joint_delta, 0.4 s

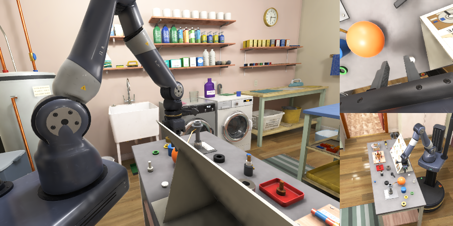R joints 28 34 110 0 36 -161, 373 -165 936, 0 0 -100, -73 -69 0, 33. Torso joints 578. Base. Camera -183 -409 1216, 88 41 -23, 41 -91 -7

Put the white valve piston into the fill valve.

R347500570508428557500
